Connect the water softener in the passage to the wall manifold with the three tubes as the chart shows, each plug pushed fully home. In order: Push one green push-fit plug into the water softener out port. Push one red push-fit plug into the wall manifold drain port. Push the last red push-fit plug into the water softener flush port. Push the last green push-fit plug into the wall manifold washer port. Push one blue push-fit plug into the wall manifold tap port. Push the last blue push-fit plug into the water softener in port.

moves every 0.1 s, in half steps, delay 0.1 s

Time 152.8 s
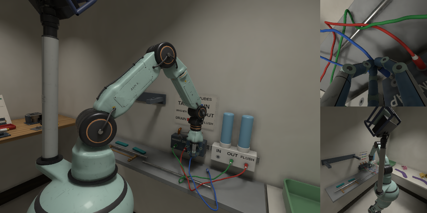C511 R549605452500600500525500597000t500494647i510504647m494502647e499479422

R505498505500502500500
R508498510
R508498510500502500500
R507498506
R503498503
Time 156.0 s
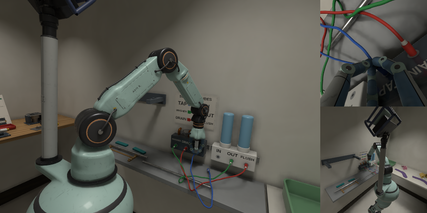C511 R554604460499600500526501597000t500491648i510500647m494499647e502484426

R493498486
hold
Rm537481462
hold
hold
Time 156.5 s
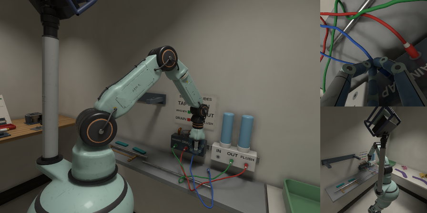C511 R554604458500600500526500596000t500493647i509502647m495501647e501482424

R500500500
hold
hold
hold
R500500500
hold
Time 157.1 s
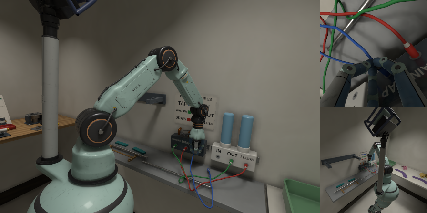C511 R554604458500600500526500596000t500493647i509501647m495501647e501482424

hold
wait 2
R499500498t500527480i467485470m533484468
R497498495t500510491i483494487m515494486
Rt500492498i502505497m494506497
Rt500485500i508508500m488509500
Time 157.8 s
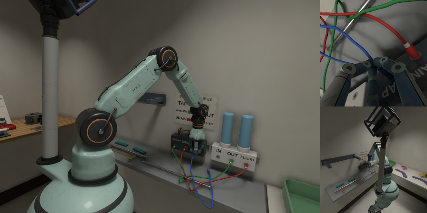C511 R554604458500600500526500596000t500493646i510502647m494501647e501482424

Rt500483502i509509501m486510502
Rm490507502
Rt500497501i503502501m496503501
Rt500501500
R498500500t500502500
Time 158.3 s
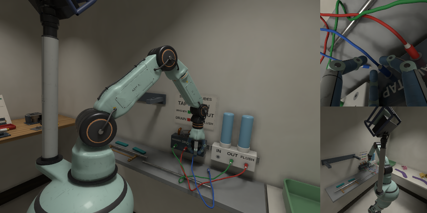C511 R553604458500600500526500596029t500477647i519511647m481511646e501482424

R497500497
R496498493m500499500
R496494491
R494488490
R493480488
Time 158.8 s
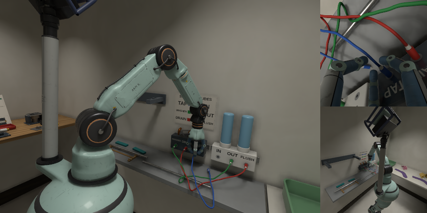C511 R553604457500600500526500596027t500479647i518511647m481510647e500480423

R495478488500496500500
R496482491498488501500
R498486493496478501500
R500484494496470501500
R500482492496466501500
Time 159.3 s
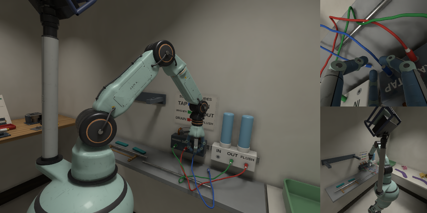C511 R551599454500600499517501598027t500479647i518511647m481510647e498477421

R502484490496464501500
R502484490494464499500
R504484491494466499500
R506484491496464499500
R509486490496464499500
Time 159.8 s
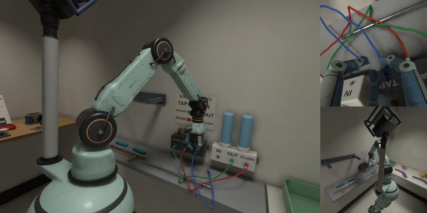C511 R552594451501600495484505599027t500479647i518511647m481510647e496475420

R509488490494464499500
R509488490494464499500
R510488492494466499500
R513488491496466499500
R514488493497464497500
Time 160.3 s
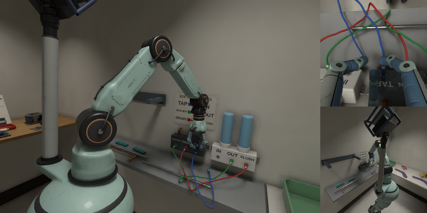C511 R554591449504600491453510588027t500479647i518511647m481510647e495474419

R514490493497464497500
R514492493495464497500
R516492496497466497500
R516492496497466495500
R517494496497464495500
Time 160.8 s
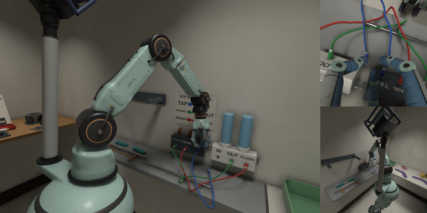C511 R558588447510599490427514567027t500479647i518511647m481510647e494472418

R517496496497464497500
R519496499497464495500
R519494499499464496500
R517494496499464496500
R517496496499466496500
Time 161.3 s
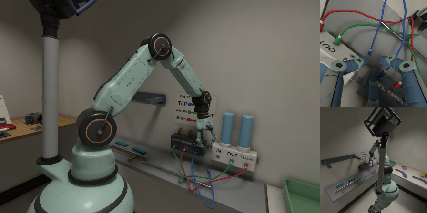C511 R563587446516598493409518538027t500479647i518511647m481510647e494472416

R517496496497466495500
R517496498499470496500
R511496499501476496500
R507498498500486498500
hold
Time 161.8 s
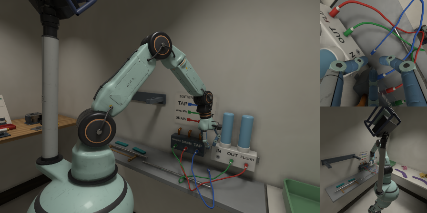C511 R568585445522598498403522509027t500479647i518511647m481510647e494471415

hold
hold
R498506500
R499518498498498500500e498518500
R499532496e494538499
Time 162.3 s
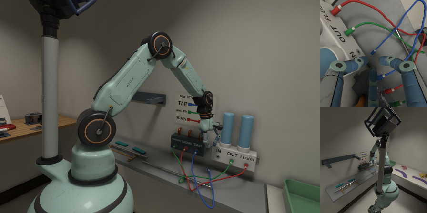C511 R568586445522598498403522507027t500479647i518511647m481510647e494471415

R497544495e492554498
R499544498e492554498
R501548502e496554499
R503542505e496548499
R501538502e496546499
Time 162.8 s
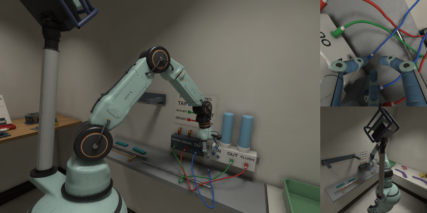C511 R568599445522597497403522506027t500479647i518511647m481510647e493484414

R500536500e496544499
R500538500e496544499
R501536502e496542499
R501540502e498544500
R501540502e500542500
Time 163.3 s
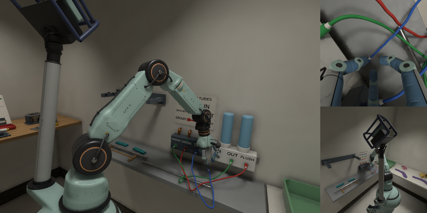C511 R568610445522597497403522506027t500479647i518511647m481510647e492497414

R501540502e500540500
R500538500e498538500
R500534500e496538499
R500524500e494532499
hold
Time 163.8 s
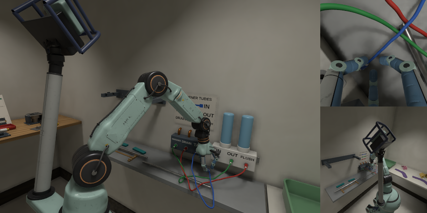C511 R568619445522597497403522506027t500479647i518511647m481510647e492508414

R500504500502500500500
hold
hold
R500502500
hold
R503506505
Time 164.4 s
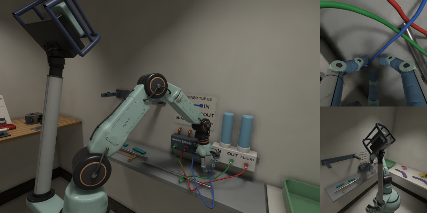C511 R568620445522598498403522507027t500479647i518511647m481510647e491509414

R504510509
R506514510
R508518510
R506518510
R505514505
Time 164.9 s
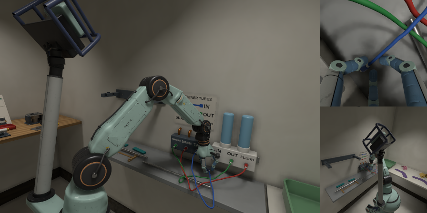C511 R570624448522598498403522507027t500479647i518511647m481510647e493512416

R503510503
R502508500
hold
R500502500
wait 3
Rt500506500i495497500m505498500
hold
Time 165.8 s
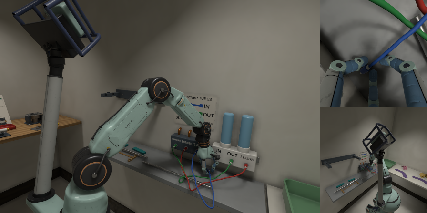C511 R570626448522598498403522507027t500479647i518511647m481510647e495514417

Rt500506500i495497500m505498500
Rt500506500i495497500m505497500
Rt500505500i495497500m505497500
Rt500506500i495497500m505497500
Rt500506499i494497499m503498499
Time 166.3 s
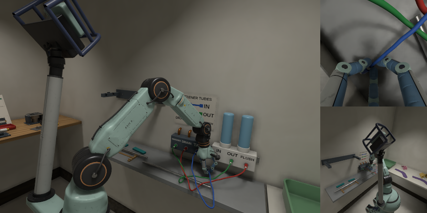C511 R570626448522598498403522507012t500487647i512507647m488507647e495514417

Rt500507499i493496499m500500499
Rt500503498i496498498m502498499
Rt500508496i490494494m509494496
Rt500509495i489493493m510493495
hold
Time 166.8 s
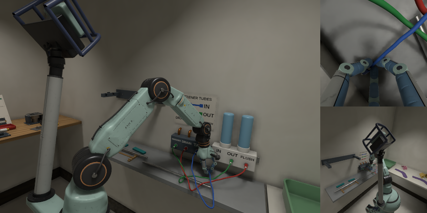C511 R570626448522598498403522507008t500489648i510507648m490507647e495514417

Rt500510496i490493494m509493495
Rt500511495i488492493m510492494
Ri487492493m511492494
Rt500512494i486491492m512491493
Rt500513494i485490491m513490492
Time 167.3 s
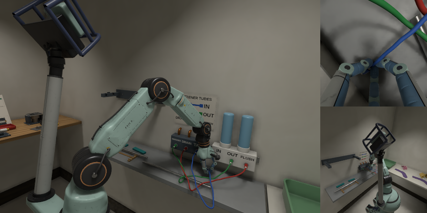C511 R570626448522598498403522507006t500489648i509506647m491507647e495513417

Rt500514493i484490490m514490491
hold
Rt500510495i489492493m509493494
Rt500509496i491493495m507494496
hold
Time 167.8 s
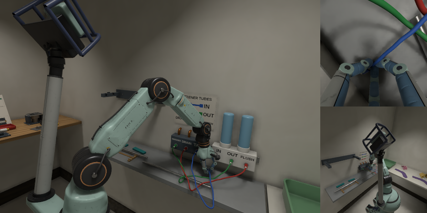C511 R570626448522598498403522507005t500490648i509506647m493506647e495513417

hold
hold
hold
hold
hold
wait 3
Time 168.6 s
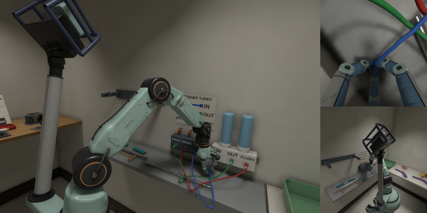C511 R570626448522598498403522507005t500489648i509506648m493506647e495513417

hold
R499496496502504500500
R496492491504506499500t500513493i485491491m511492492
R494490484508506500500t500518490i480488486m517488488
R493484480512508501500
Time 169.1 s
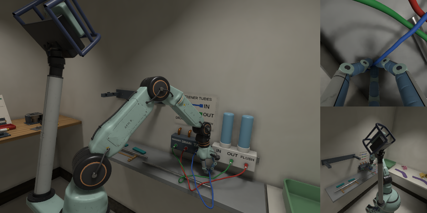C511 R570625447522597500403522510004t500489648i509506647m493506646e494512416

R492476475517514504500
R493466471524516504500i481488487
R495456470526518505500
R499450473525520506500m514488489
R506454477525518506500
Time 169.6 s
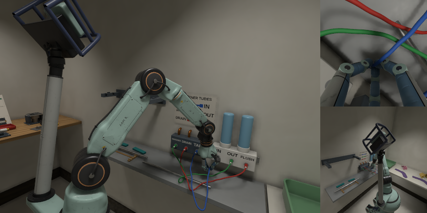C511 R568616440521596517405515528002t500490648i507505646m496506645e489505408

R515458481524518504500
R522468487520514503500t500519489i480487486m516487487
R522478493514510502500t500518490i482488488m514488489
R520488495510508502500
R514490495508506502500
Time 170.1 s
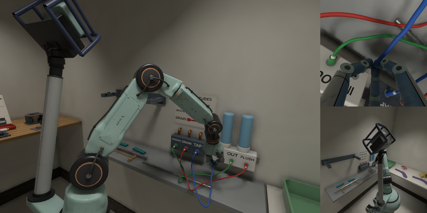C511 R573607437521593531410506542002t500490648i507505646m496507645e488502402

R507494498
hold
hold
hold
hold
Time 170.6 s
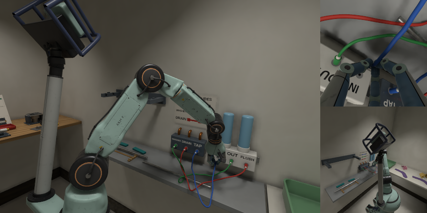C511 R574606437521592533410504544002t500490648i507505646m496507645e489502401

hold
R498500500497502497500
R498500500492504492500
R497498497489504485500
R493498496487504480500
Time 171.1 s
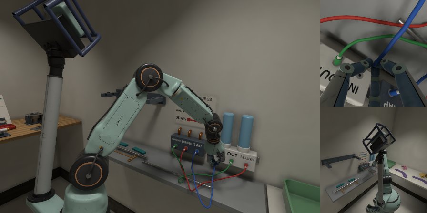C511 R574606436525592529411510545002t500490648i507505646m496507645e487502402

R491496496485504478500
R491498496486504474500
R493498494491504471500
R491500496493502469500t500519489i480488486m516487487
R493500496498500468500t500518490i482489488m514488489
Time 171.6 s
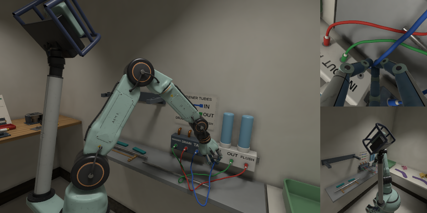C511 R572605434548586518419535546002t500490648i507505646m496507645e479497403

R495500495502498468500
R498504493508496469500
R497506497513494472500
R498506501520492478500t500519489i480488486m516487487
R501508502523490481500t500518490i482489488m514488489
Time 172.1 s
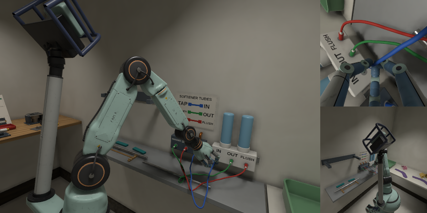C511 R572605434569568525430553547002t500490648i507505646m496507645e475496402

R503508503524488486500
R503508503527488490500t500519489i480488486m516487487
R501508502524490494500t500518490i481488487m515487488
R501506502519492497500i482489488m514488489
R501504502515496498500
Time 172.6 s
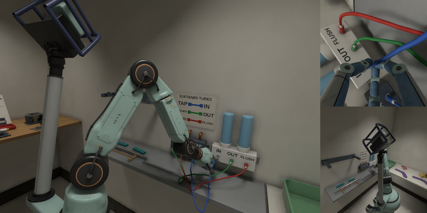C511 R572607435571553545430549552002t500490648i507505646m496507645e482499402

R502502500511496499500
R502502500506498500500
hold
R500500500
hold
hold
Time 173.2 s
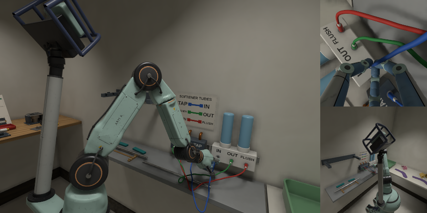C511 R573607436571549550430546554002t500490648i507505646m496507645e486501401

R504500507500502500500
R509500513500504500500
R509500515500506500500
R506500510
R501500504500502500500
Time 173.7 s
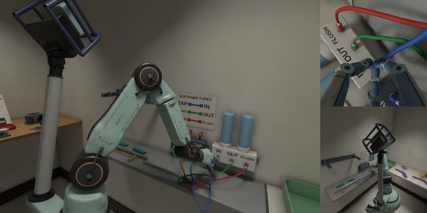C511 R574607438572549548431546556002t500490648i507505646m496507645e486501402

hold
R500500500
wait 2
R502500500
R501500502
R503500505
R504500507
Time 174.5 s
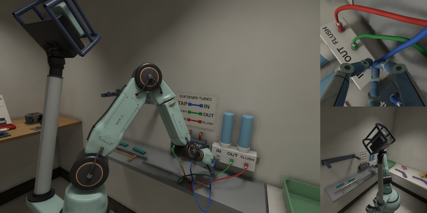C511 R575607438573549548431546556002t500490648i507505646m496507645e486501403

R504500507
R504500507
R505500505
Rt500519489i480488486m516487487
R501500502t500522487i477486483m519485484
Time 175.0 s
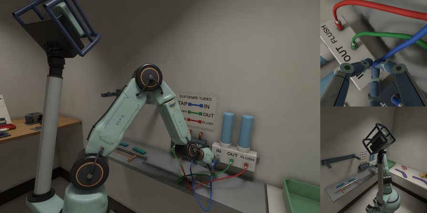C511 R576607440573549548432546556002t500490648i507505646m496507645e487502404

Rt500525484i474484479m522483480
Rt500529480i469481473m527480474
R504500507t500531478i467480469m529479470
R506500510t500532476i466479466m530478468
R506500510
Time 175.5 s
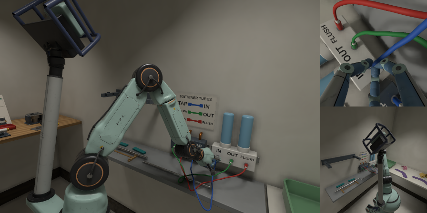C511 R576607440573549548432546556000t500490647i507505646m497506645e487502404

R507500512t500532477
R508502510i466480467
R506498510
R507498512
R507498514
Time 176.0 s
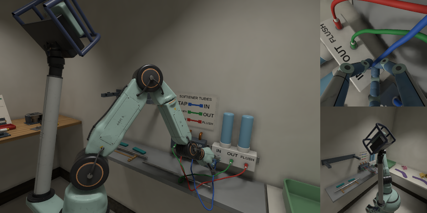C511 R577607442573550548431546557000t500491647i507505645m497506644e487502404

R509500515m529479469
R511500515
R512500518t500530478i467480469m527479472
R512498518t500527482i471482475m524482478
R511500515t500526483i472483476m523482479
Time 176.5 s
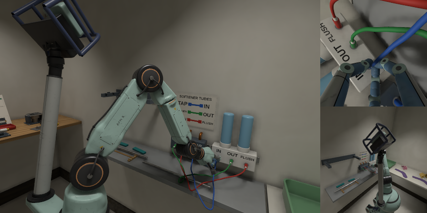C511 R577607443573549548432546557000t500491647i507504646m498506644e487503405

R512500518t500523486i475485480m520484483
R513500520t500520489i479487485m515486488
R513500520t500516492i484490490m510489492
R513500520t500512495i489493494m505492496
Rt500508497i493496497m501494499
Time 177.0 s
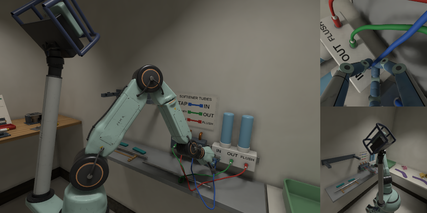C511 R577607443573550547432546557001t500490647i507504646m498506644e487503405

Rt500509496
hold
Ri491495495m503493498
Rt500511495i490494494m504493497
Ri489493493m505492496
R509500513500498498500t500512494i487493492m506492496
R506500508t500513494i486492492m507491495
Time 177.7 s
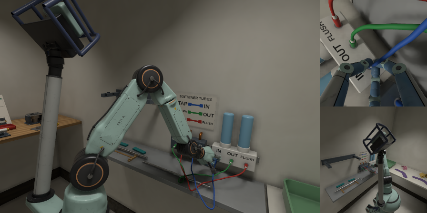C511 R578607444573550547432546557002t500489647i508504647m498507644e487503405

R503500503500498498500t500511495i489493494m505492497
R500498498t500509497i492495496m501494499
R500500498t500509496
R500500500t500510495i491495494m503493497
Rt500511494i489494493m504492496
